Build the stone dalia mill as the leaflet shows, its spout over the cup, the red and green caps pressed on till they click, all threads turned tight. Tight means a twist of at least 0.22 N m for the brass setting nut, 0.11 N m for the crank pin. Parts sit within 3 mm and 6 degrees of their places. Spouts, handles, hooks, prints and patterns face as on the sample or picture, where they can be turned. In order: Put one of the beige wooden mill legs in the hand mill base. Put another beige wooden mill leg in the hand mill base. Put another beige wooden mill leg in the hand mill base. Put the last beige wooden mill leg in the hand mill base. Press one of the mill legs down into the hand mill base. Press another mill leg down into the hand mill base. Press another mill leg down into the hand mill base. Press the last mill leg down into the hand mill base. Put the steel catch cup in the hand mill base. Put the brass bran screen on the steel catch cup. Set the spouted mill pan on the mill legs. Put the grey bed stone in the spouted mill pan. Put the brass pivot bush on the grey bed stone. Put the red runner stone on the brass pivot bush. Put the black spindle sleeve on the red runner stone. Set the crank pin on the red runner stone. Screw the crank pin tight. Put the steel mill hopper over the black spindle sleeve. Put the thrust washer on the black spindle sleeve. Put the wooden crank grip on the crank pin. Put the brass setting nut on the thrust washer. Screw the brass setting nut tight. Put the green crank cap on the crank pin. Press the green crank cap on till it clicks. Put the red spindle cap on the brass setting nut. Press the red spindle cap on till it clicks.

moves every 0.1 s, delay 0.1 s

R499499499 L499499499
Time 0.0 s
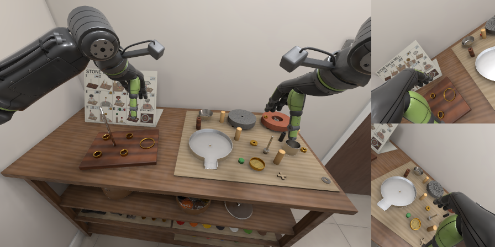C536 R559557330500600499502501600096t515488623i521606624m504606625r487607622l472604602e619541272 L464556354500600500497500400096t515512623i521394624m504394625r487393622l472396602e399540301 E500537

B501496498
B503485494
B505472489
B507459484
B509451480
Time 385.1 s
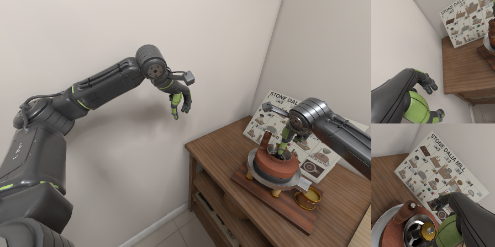C536 R592601355499600501567500574076t515501625i524593626m506592625r491540566l479539559e601565264 L496573371500600500443500418040t515481625i524426625m506426625r490460566l478461559e414552329 E528536

R497498494t500510500i500490500m500488500
R497498495t500510500i500489500m500490500
R497499495t500509500m500495500
R497499495t500502500i500495500m500496500
R498498495t500503500i500498500
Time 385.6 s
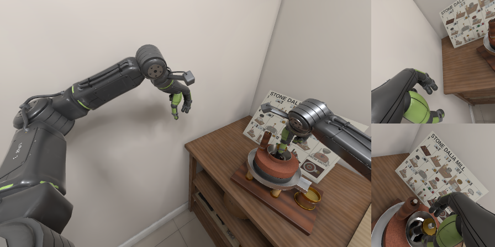C536 R590601353499600501567500574043t515517625i524576626m506576625r491540566l479539559e602565263 L496572371500600500443500418040t515481625i524426625m506426625r490460566l478461559e414552329 E528536

R498498495i500497499m500498499
Rt501510499i499494499m500495499r499500498l500501499
R499499497500499500500t500502500i500499500m500499500r499500501l500500501
R500499497500492500500m500501501l500500501
R502499497500483500500i500503500r500500501
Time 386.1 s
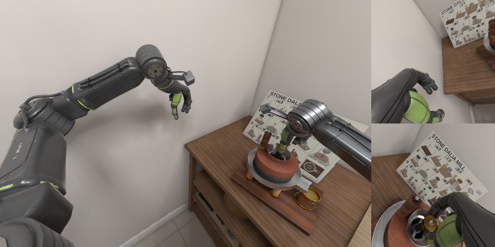C536 R589600352500600501565500576035t515522624i523572625m506572625r490540565l479539559e603566263 L496572371500600500443500418040t515481625i524426625m506426625r490460566l478461559e414552329 E528536

R503499497499470500500t500498500
R502500498499458500500i500501500
R501500499500454501500
R501499499500455501500
R500498500501469500500
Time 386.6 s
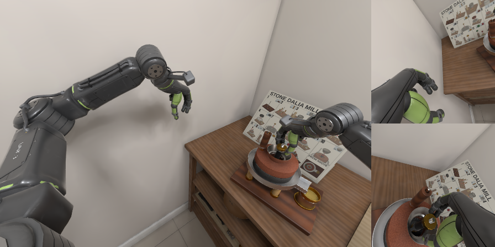C535 R590601352499600499505501600040t515519625i524575625m506574626r490540566l479539560e608568256 L496572371500600500443500418040t515481625i524426625m506426625r490460566l478461559e413552329 E528536

R500498500501487500500
hold
R500499498
hold
hold
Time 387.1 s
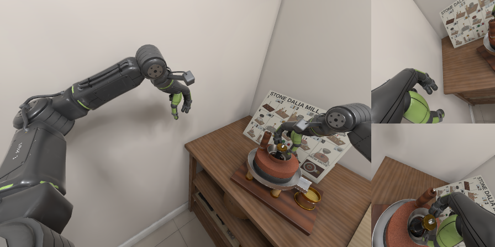C536 R590600352499600500486500599040t515519625i524575625m506574626r490540566l479539560e608568256 L496572371500600500443500418040t515481625i524426625m506426625r490460566l478461559e413552329 E528536

hold
R501500498
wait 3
Rt500506500i500495500m500494500
R500499498500501500500
R500499498500502500500i500495500m500494500
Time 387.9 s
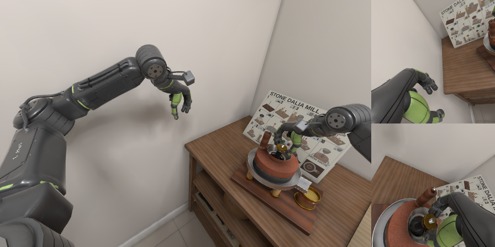C536 R590601352499600500487500599032t515523625i524572626m506570626r490540566l479539560e608568255 L496572371500600500443500418040t515481625i524426625m506426625r490460566l478461559e413552329 E528536

R500499498500503500500t500502499i500498499m500499499e500497501
R500499498500512500500t501511497i499493499m500495498r500500498l500500498e501496499
R500499497500523500500t502520494i499490497m499491496r500500497l501500497
R500498497500536500500i499490498
R499498498501546500500t503517495i499489497r500500497l501501497
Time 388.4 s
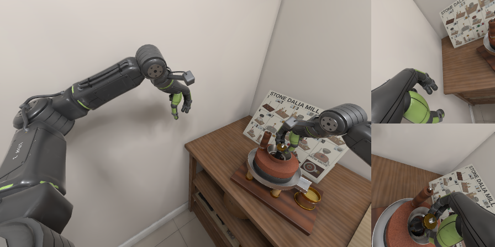C536 R590601351499600499520501598023t514529623i524570625m506565624r490540563l479539557e608567256 L496572371500600500443500418040t515481625i524426625m506426625r490460566l478461559e413552329 E528536

R499498499501550500500t503517495i498487497m500493498r500500497
R499497499501551500500t504519494i498487497m500493498l501500498
R499497499500552500500t504520494i498487497m500493498r500500497l500500498e467493531
R499498499500552500500t505519494i498489497m500494498l500500498
R499497499500552499500t505515496i498491498m501496499r500501497l500500498
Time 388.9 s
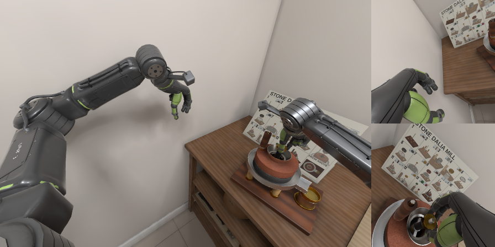C535 R589601351499600501591501541022t512528624i524568625m505564624r490540559l479540554e595565269 L496572371500600500443500418040t515481625i524426625m506426625r490460566l478461559e414552329 E528536

R499497499500548499500t505511498i498494499m501498500l500501498
R500498499500530500500t505508498i499495499m501500500r500501498
R501498499500511500500t505505499i499496499m500501500r500501498
Rt505504499i499497499r500502499l500501500
Rt505503499i499498499m500501500r500501501l500500501
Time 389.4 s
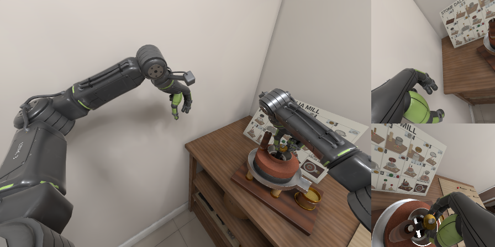C536 R589601351500600500600500497025t513527624i524568625m506565625r490541557l478541552e583563277 L496573371500600500443500418040t515481625i524426625m506426625r490460566l478461559e414552329 E528536

Rt503502500i500499500
R500498500t500502500r500499500
R499497501500497501500t499500500i500501500l500500499
R500497500500488501500t499498500i500503500m500503500e511497495
R501498499500476500500t499496500i500505500m500505500
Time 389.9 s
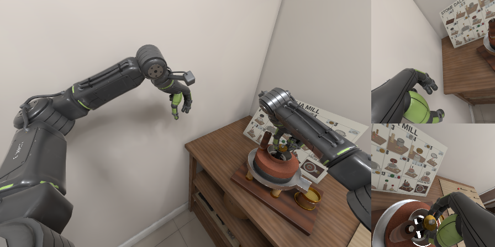C536 R589600352500600500600500501028t514525624i524569625m506567625r490541557l478541552e582562277 L496573371500600500443500418040t515481625i524426625m506426625r490460566l478461559e414552329 E528536

R501499498500463500500t500493500i500505500m500507500r500499504l501499502
R501500498500454501500t501495500m500506500l501498503
R502500498500450501500t501497500m500503500l501499505
R502499499500448500500t501500500r500500502e533504471
R501499499500448500500r500500502l500499503
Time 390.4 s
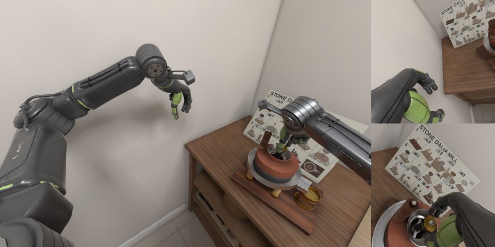C536 R589600352499600500572500569040t514519624i524575625m506575625r490540561l479539556e599565266 L496572371500600500443500418040t515481625i524426625m506426625r490460566l478461559e414552329 E528536

R501499499500448501500l500500502
R501500500500450501500r500500502l500500502
R502499500500453501500r500500502e505499495
R501499500500469501500l500500501
Rr500500502
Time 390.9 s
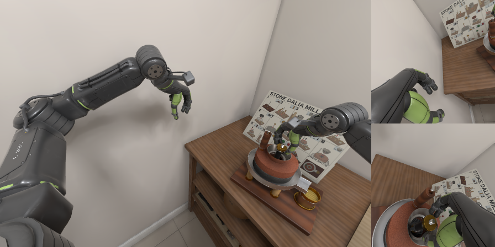C535 R590600352500600499491501600040t515519624i524575625m506575625r491540564l479539559e608567256 L496573371500600500443500418040t515481625i524426625m506426625r490460566l478461559e413552329 E528536

R499499498501498500500
hold
R501499498
Rt500503500i500496500m500497500
Rt500505500i500495500m500496500
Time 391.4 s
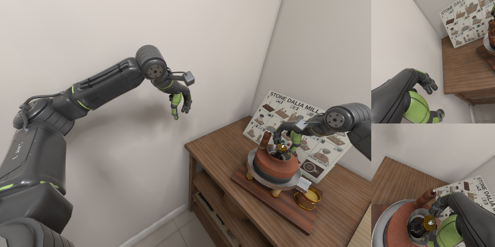C535 R590600353500600500486500599040t515519624i524575625m506575625r491540566l478539559e609566256 L496573371500600500443500418040t515481625i524426625m506426625r490460566l478461559e413552329 E528536

R500499499500501500500i500495500m500496500
R500499498500502500500t500504500i500495500m500496500
R500499498500502500500t500501500i500499500m500499500
R500499498500510500500t501507498i500497499m500498499
R500499498500521500500t502520494i499490497m500492497r499500497l501501498
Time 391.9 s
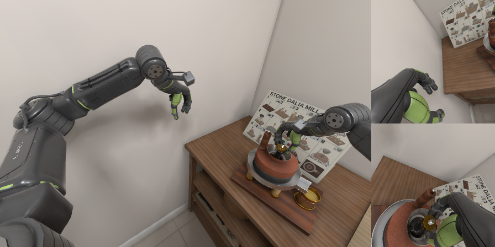C536 R590601352500600499493500600029t515525624i524569625m506569625r491540566l478539559e609566255 L496573371500600500443500418040t515481625i524426625m506426625r490460566l478461559e413552329 E528536

R500498498500533500500t504531489i498484495m499486495
R499498498500542500500l501501497e492493510
R499498499501548500500i498483495r500500497
R499497500501551500500t505525491i498484495m500492497l500500498
R499497500500552500500t505522493i498488497m500494498r500500497l500500498
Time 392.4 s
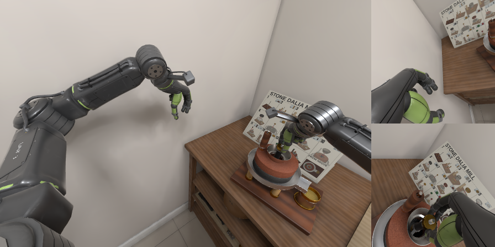C535 R589601352498600500564501576022t512528623i525567625m505564623r490540561l479540556e603564262 L496572371500600500443500418040t515481625i524426625m506426625r490460566l478461559e414552330 E528536

R499497500500552499500t506517495i498491498m501496499r500500497l500500498e462491532
R499497500500552499500t507512497i498494499m501499500l500501498
R499497500501551499500t507508498i499495499m501500500r500501497l500501498
R499498499501537499500t507506499i499497499m500501500l500501498
R499498499500516499500t506504499i499497499m500501500r500501499
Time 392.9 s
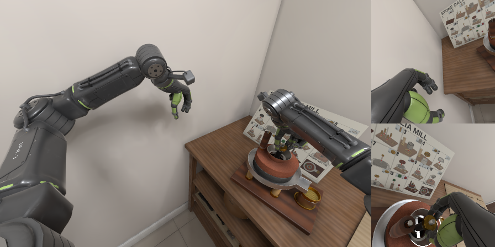C535 R589600352499600501600501504024t513527624i524567625m506566624r490541558l478541553e587561275 L496572371500600500443500418040t515481625i524426625m506426625r490460566l478461559e414552330 E528536

R500498499500504500500i499495499m500499500r500502500
Rt504509498i499493498m500497499
Rt503513497i499492498m500495498r500501500
R500498499500499500500t502506499i500497499m500498499
R500498499500498501500t500499500i500501500m500501500r500499500
